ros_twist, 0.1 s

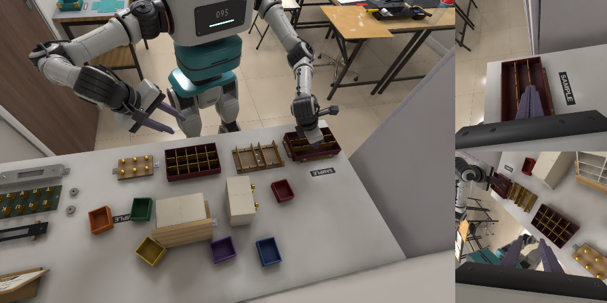R 399 -308 222, -5 57 -82, 8 -82 -57, 44. L 608 170 41, 16 47 -87, 94 -33 0, 1. Base. Camera 852 -423 744, -46 32 -83, 52 85 5

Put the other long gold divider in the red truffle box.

right_twist: {linear: {x: 0.000, y: 0.000, z: 0.000}, angular: {x: 0.00, y: 0.00, z: 0.00}}
right_gripper: {position: 0.044}
left_twist: {linear: {x: 0.001, y: 0.001, z: -0.027}, angular: {x: 0.00, y: 0.00, z: 0.00}}
left_gripper: {position: 0.000}
cmd_vel: {linear: {x: 0.000, y: 0.000}, angular: {z: 0.00}}
